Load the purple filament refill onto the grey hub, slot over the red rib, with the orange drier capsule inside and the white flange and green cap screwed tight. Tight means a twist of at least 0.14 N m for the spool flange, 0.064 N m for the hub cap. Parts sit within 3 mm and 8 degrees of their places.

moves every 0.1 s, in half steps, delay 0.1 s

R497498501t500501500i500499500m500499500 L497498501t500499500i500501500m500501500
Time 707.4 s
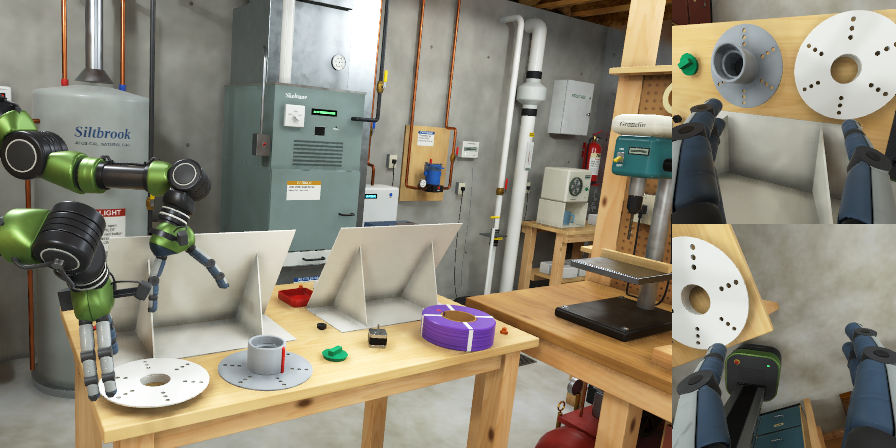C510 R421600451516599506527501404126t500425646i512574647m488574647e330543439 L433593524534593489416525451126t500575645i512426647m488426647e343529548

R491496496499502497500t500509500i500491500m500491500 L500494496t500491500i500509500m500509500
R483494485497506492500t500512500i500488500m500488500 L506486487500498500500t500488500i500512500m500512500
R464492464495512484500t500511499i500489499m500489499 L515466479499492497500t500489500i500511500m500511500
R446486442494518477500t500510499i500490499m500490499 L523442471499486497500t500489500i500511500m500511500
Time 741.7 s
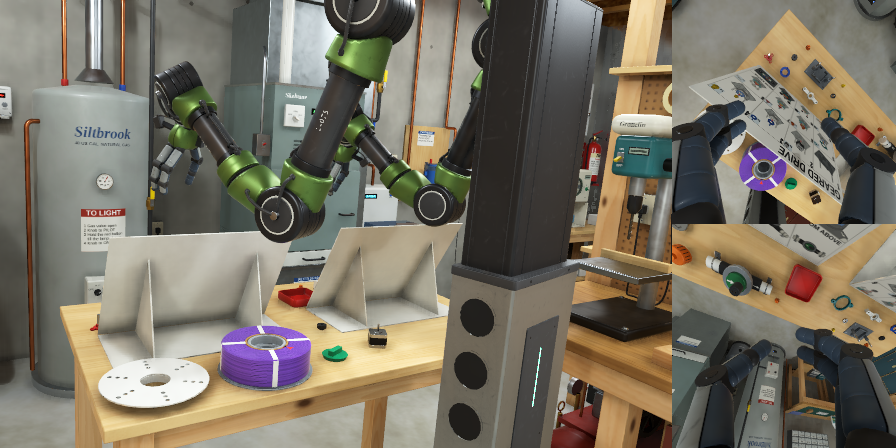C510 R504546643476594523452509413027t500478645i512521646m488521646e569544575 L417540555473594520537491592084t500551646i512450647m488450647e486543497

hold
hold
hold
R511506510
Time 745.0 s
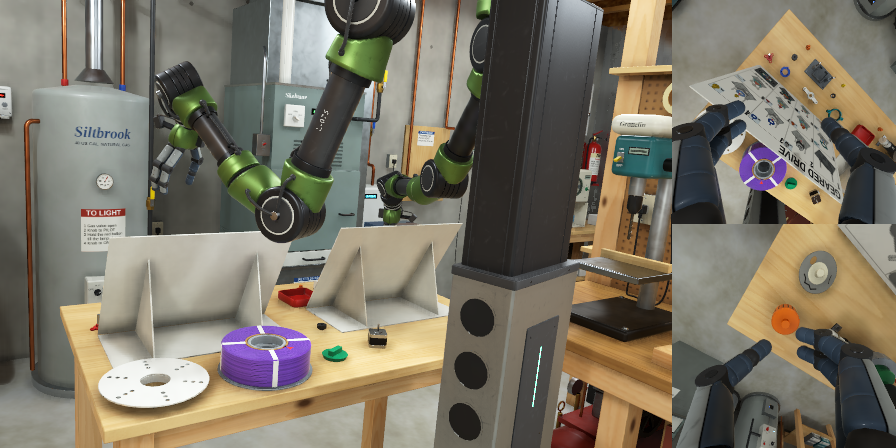C510 R556602710500600500472500404027t500478645i512521646m488521646e577532611 L417539554473594520537491592084t500551646i512450647m488450647e486543497

hold
R499498497
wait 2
R501506498
R502516496
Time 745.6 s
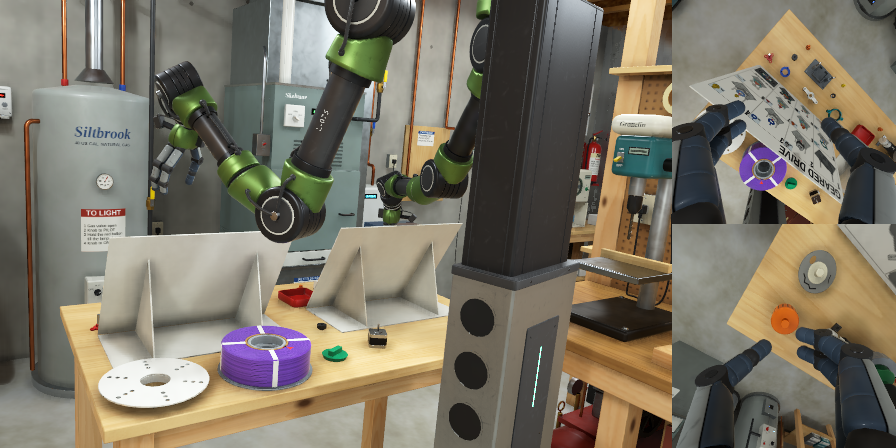C510 R556602710500600500472500404027t500478645i512521646m488521646e577532611 L417539554473594520537491592084t500551646i512450647m488450647e486543497

R502532496
R502546496498500499500
R502556496
R501556498
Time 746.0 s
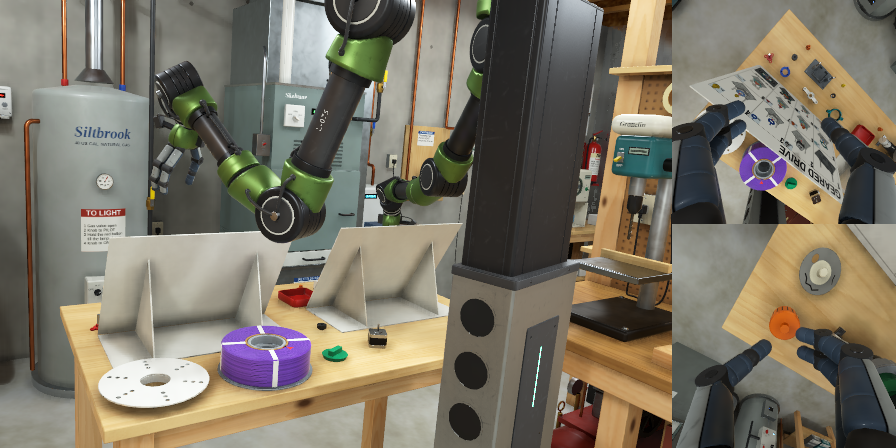C510 R556608709500600499472499404027t500478645i512521646m488521646e577531612 L417539554473594520537491592084t500551646i512450647m488450647e486543497

R501548498
R501538498
R502524496
R502516496
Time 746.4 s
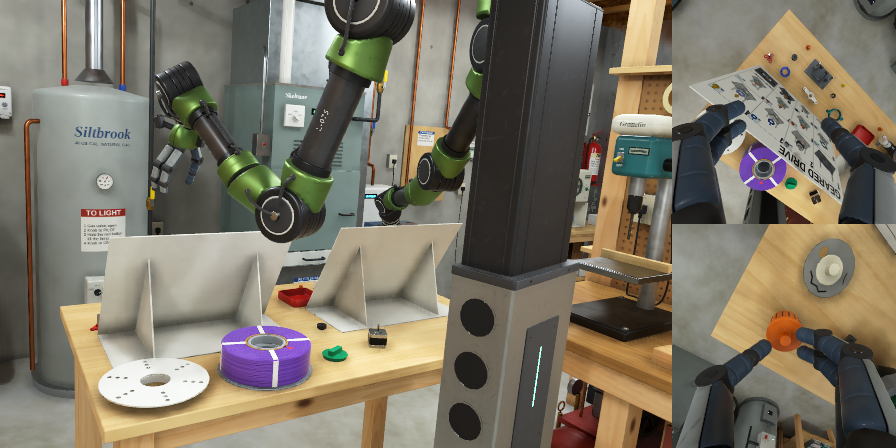C510 R556616710500600499472499404027t500478645i512521646m488521646e575528616 L417539554473594520537491592084t500551646i512450647m488450647e486543497

hold
hold
hold
hold
Rt500504500i500497500m500496500
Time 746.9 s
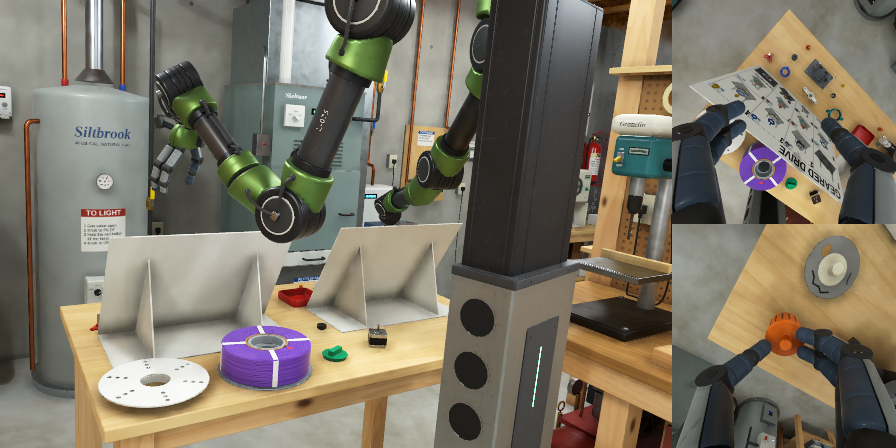C510 R556618710500600499472499404027t500478645i512521646m488521646e575526617 L417539554473594520537491592084t500551646i512450647m488450647e486543497

Rt500505500i500496500
Rt500505500i500496500m500496500
Rt500505500i500496500m500496500
Rt500499500i500496500m500496500
Rt500498500i500496500m500496500
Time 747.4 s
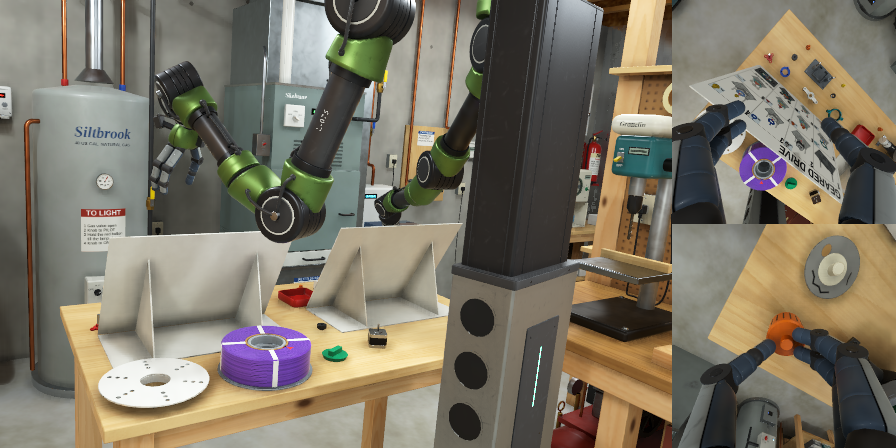C510 R556618710500600499472499404017t500483645i512517646m488517646e575526617 L417539554473594520537491592084t500551646i512450647m488450647e486543497

Ri500496500m500496500
Ri500496500m500496500
Ri500495500m500495500
Ri500495500m500495500
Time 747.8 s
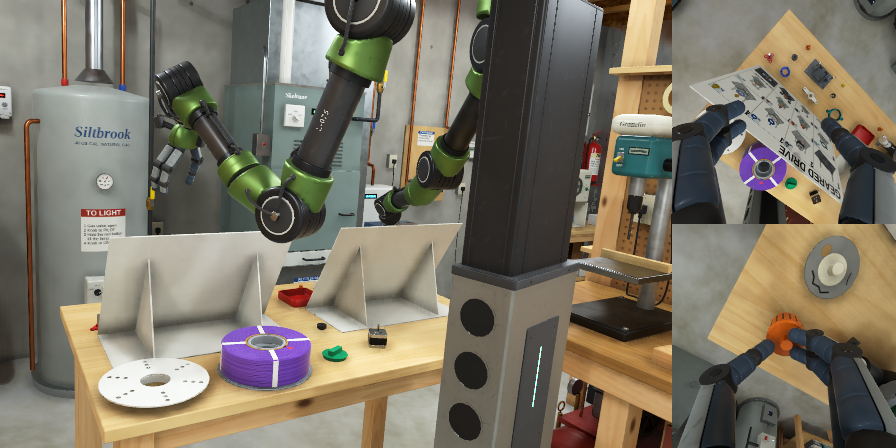C510 R556618710500600499472499404014t500481646i512513646m488512646e575526617 L417539554473594520537491592084t500551646i512450647m488450647e486543497

Ri500495500m500495500
Ri500501500m500495500
Rt500502500i500499500m500499500
Rt500505499i500497499m500498499
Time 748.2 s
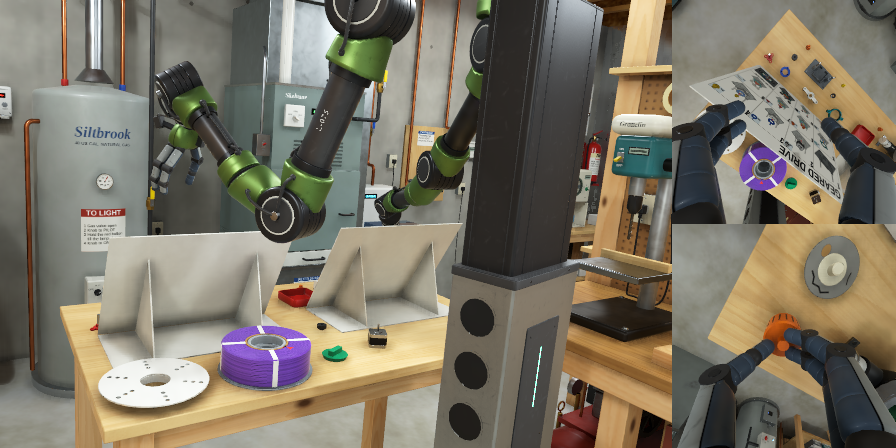C510 R556618710500600499472499404010t500481646i512509647m488507647e575526617 L417539554473594520537491592084t500551646i512450647m488450647e486543497

hold
R502492496
R500484496i500497499m500498499
R500470496502500501500
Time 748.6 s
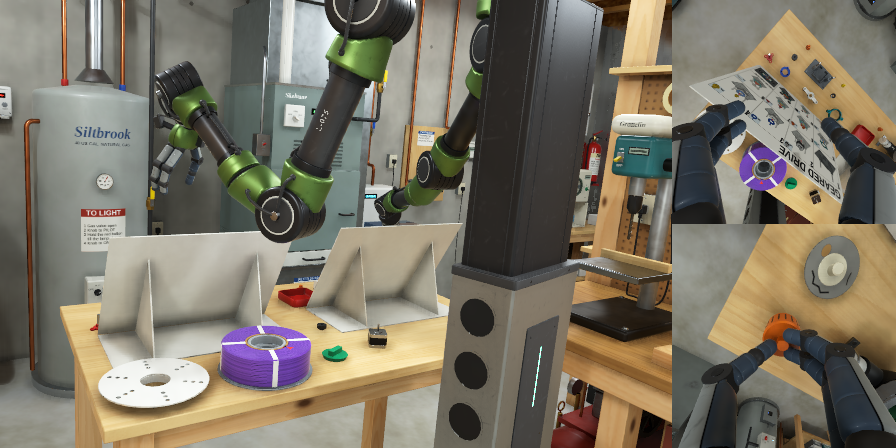C510 R556618710500600499472499404006t500484645i512508646m488506646e575527617 L417539554473594520537491592084t500551646i512450647m488450647e486543497

R496454494504500500500t500503499
R492434485510500503500
R485416472515500505500i500497499
R476402454522500509500t500504499m500498499
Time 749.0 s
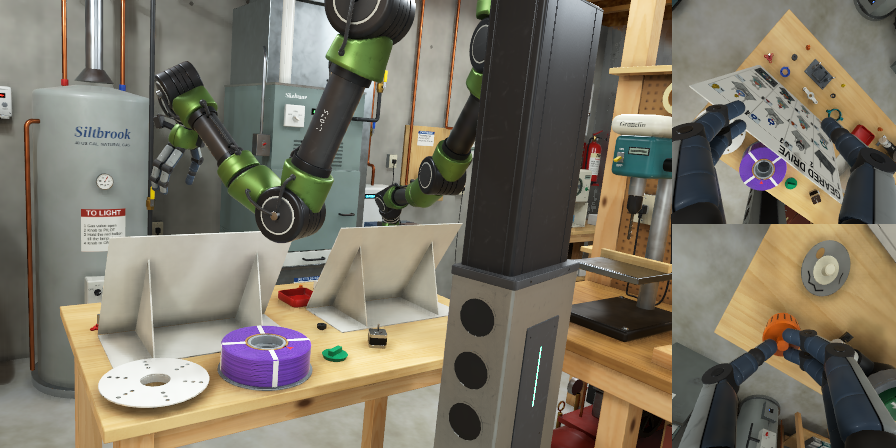C510 R556611709500600502472501404005t500484645i512507646m488506646e576531612 L417539554473594520537491592084t500551646i512450647m488450647e486543497

R468392439529498510500i500496499m500497499
R461390429532498512500
R457390425532498512500i500495498
R454390426528500512500
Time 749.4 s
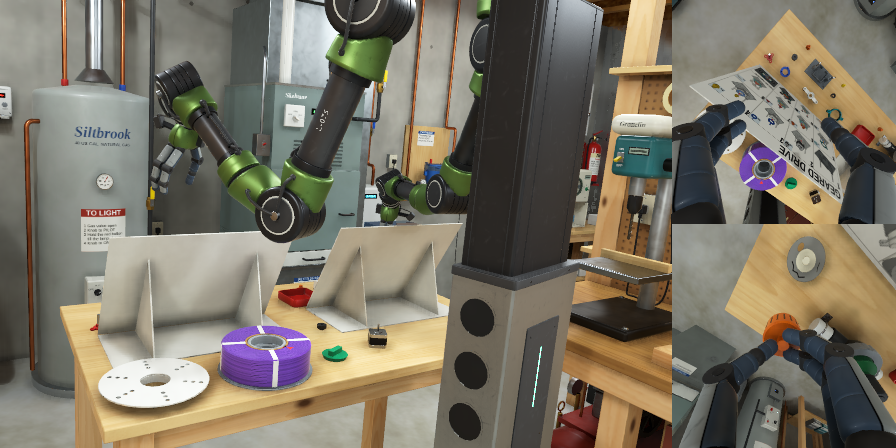C510 R551594701494598517472514405004t500485645i512507647m488505646e580541594 L417539554473594520537491592084t500551646i512450647m488450647e486543497

R453390428521500511500t500504498
R453390429513500509500
R453390432507498508500
R453388432502498505500
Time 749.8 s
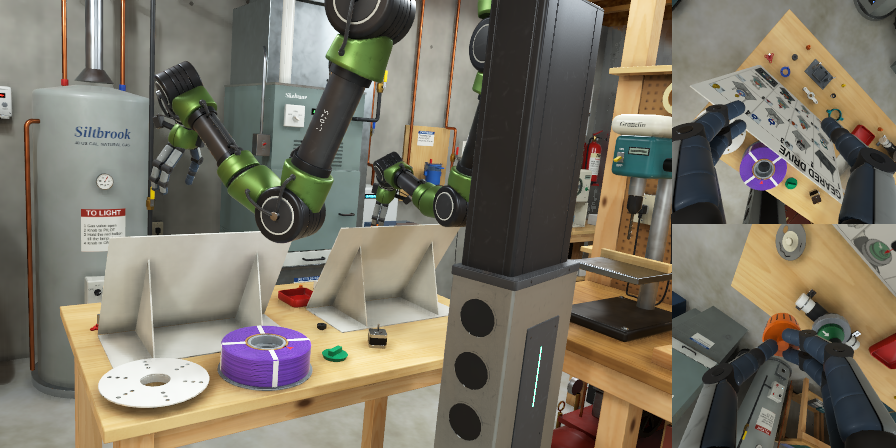C510 R543576689488595530471526408004t500485645i512507646m488505646e583545580 L417539554473594520537491592084t500551646i512450647m488450647e486543497

R454388435497498505500
R454388435496498504500
R454386435496498504500
R453386434496498504500
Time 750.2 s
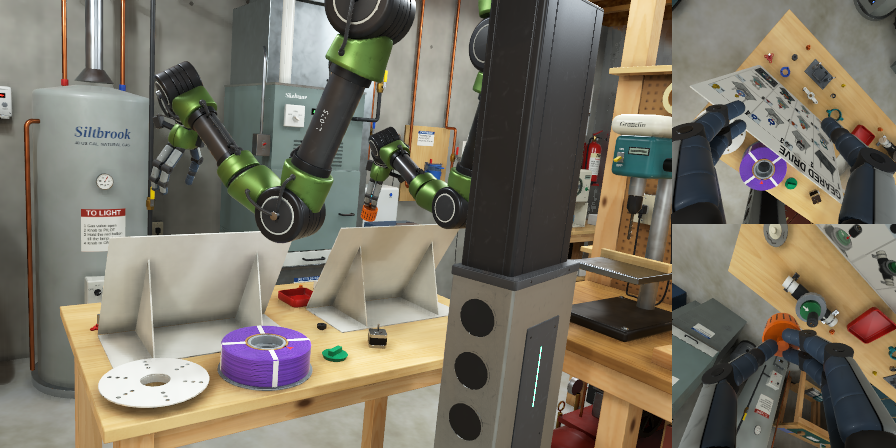C510 R535558678485594531471526408004t500485645i512507646m488505646e581545578 L417539554473594520537491592084t500551646i512450647m488450647e486543497

R453388434
R455396437496498504500
R461406445
R470426456496498503500
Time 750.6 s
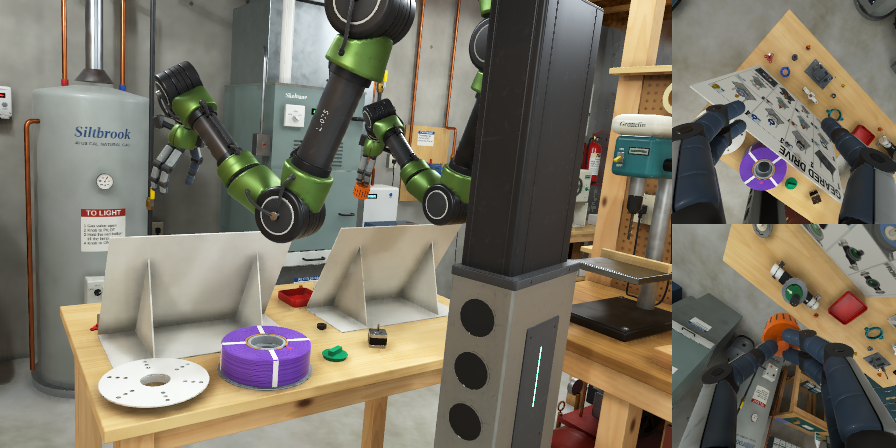C510 R527539667483594529472524407004t500485644i512507646m488505646e575544582 L417539554473594520537491592084t500551646i512450647m488450647e486543497

R479448470
R488470483
R496486491499500502500
hold
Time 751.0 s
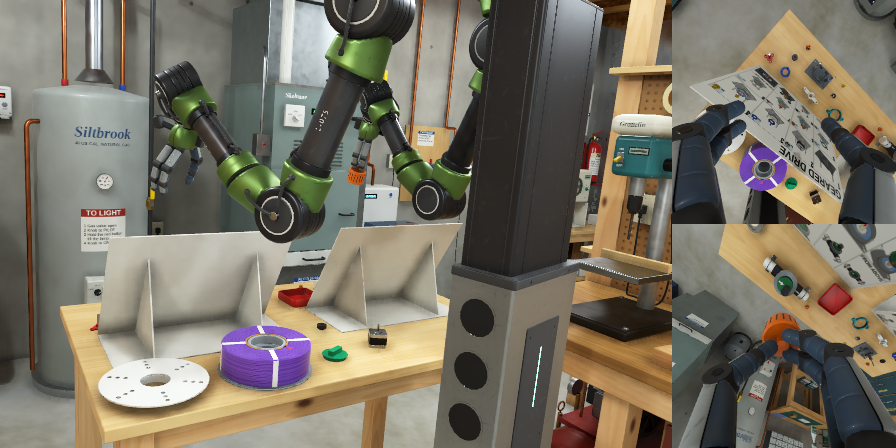C510 R523529661481594528472522406004t500485644i512507646m488505646e570542585 L417540554473594520537491592084t500551646i512450647m488450647e486543497

hold
R503498499
hold
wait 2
B497504499
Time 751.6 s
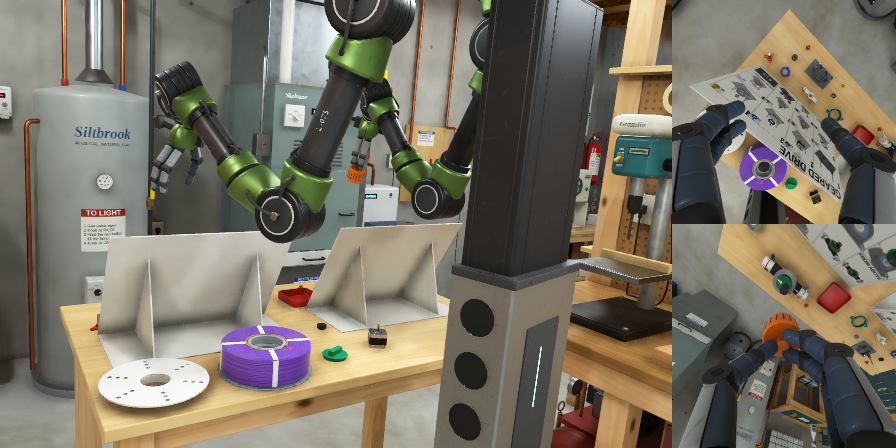C510 R522529661481594527472522406004t500485644i512507646m488505646e570542585 L417540554473594520537491592084t500551646i512450647m488450647e486543497

B490510498
B483517496
B477524495
B471531493
